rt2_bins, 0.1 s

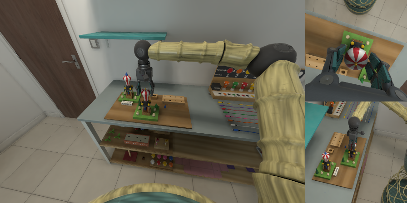R 666 51 208, -1 0 -100, 13 99 0, 67. Camera 136 1 555, 78 1 -62, 1 -100 0

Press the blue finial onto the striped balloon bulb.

0 128 128 134 128 128 128 102
